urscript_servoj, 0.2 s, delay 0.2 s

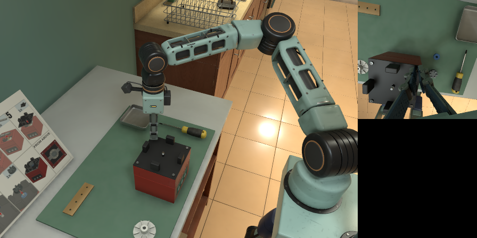R joints 57 67 85 101 -68 81 -163, 523 -52 167, 0 0 -100, 41 -91 0, 7. Torso joints 432. Base. Camera 223 575 855, 24 -70 -67, -93 -36 5
servoj([0.9898, 1.1626, 1.4849, 1.7582, -1.1796, 1.4172, -2.8482])
rq_move(241)
set_torso([0.432])
set_base([0.000, 0.000, 0.0000])

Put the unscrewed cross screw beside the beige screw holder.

servoj([0.8810, 1.0881, 1.4661, 1.6608, -1.0940, 1.4340, -2.5416])
rq_move(255)
